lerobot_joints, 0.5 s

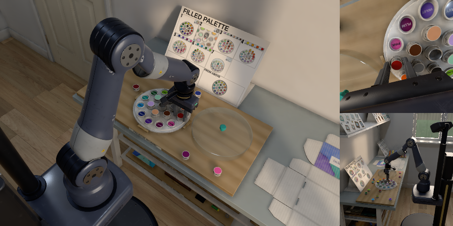R joints 11 31 96 0 54 -11, 467 -78 56, 0 0 -100, 0 100 0, 35. Torso joints 418. Base. Camera -134 -400 867, 55 34 -76, 58 -81 6
{"j1.pos": 10.9, "j2.pos": 30.6, "j3.pos": 95.6, "j4.pos": 0.2, "j5.pos": 53.7, "j6.pos": -10.8, "grip.pos": 31, "t1.pos": 418.0, "forward.pos": 0.0, "left.pos": 0.0, "turn_left.pos": 0.0}

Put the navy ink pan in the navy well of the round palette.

{"j1.pos": 10.3, "j2.pos": 30.1, "j3.pos": 92.6, "j4.pos": 0.1, "j5.pos": 57.2, "j6.pos": -10.1, "grip.pos": 35, "t1.pos": 418.0, "forward.pos": 0.0, "left.pos": -0.1, "turn_left.pos": 0.0}
